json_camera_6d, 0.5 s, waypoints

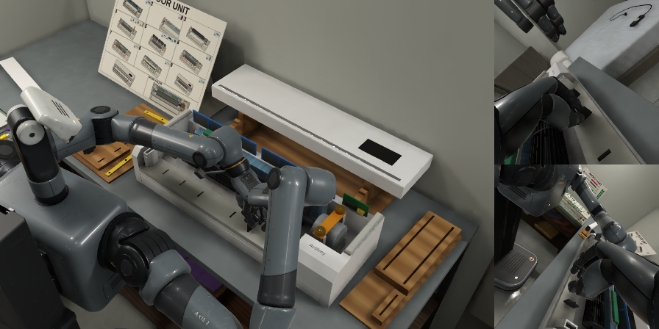R 28 135 1215, -5 68 73, -80 -47 38, 15, tips 16 31 123, 25 63 125, 6 62 124, -13 40 67. L 15 145 1383, 7 75 66, -69 -44 58, 0, tips 17 -39 124, 24 -55 125, 6 -53 125, -14 -43 56. Base. Camera 1165, 0 -72 -69
{"right": {"position": [0.028, 0.135, 1.215], "rotation": [-0.600, 0.563, -0.568, -0.798, -0.469, 0.379], "gripper": 0.015, "thumb": [0.016, 0.031, 0.123], "index": [0.025, 0.063, 0.125], "middle": [0.006, 0.062, 0.124], "ring": [-0.013, 0.040, 0.067]}, "left": {"position": [0.015, 0.145, 1.383], "rotation": [-0.722, 0.494, -0.484, -0.688, -0.441, 0.576], "gripper": 0.000, "thumb": [0.017, -0.039, 0.124], "index": [0.024, -0.055, 0.125], "middle": [0.006, -0.053, 0.125], "ring": [-0.014, -0.043, 0.056]}, "base": [0.000, 0.000, 0.000]}

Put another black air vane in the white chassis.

{"right": {"position": [0.028, 0.134, 1.214], "rotation": [-0.599, 0.560, -0.572, -0.799, -0.469, 0.378], "gripper": 0.015, "thumb": [0.016, 0.030, 0.124], "index": [0.024, 0.063, 0.125], "middle": [0.006, 0.063, 0.124], "ring": [-0.013, 0.040, 0.066]}, "left": {"position": [0.015, 0.146, 1.384], "rotation": [-0.722, 0.494, -0.485, -0.689, -0.442, 0.574], "gripper": 0.009, "thumb": [0.017, -0.031, 0.124], "index": [0.025, -0.062, 0.125], "middle": [0.006, -0.061, 0.125], "ring": [-0.014, -0.042, 0.058]}, "base": [0.000, 0.000, 0.000]}
